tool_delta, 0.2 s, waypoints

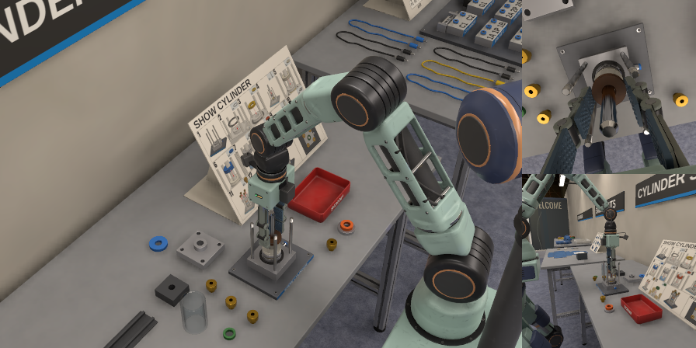R 15 1169 1085, 0 100 0, 57 -1 82, 44. Camera 1289, -1 67 74, 100 1 0

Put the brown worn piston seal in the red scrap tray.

R500500469500500500490
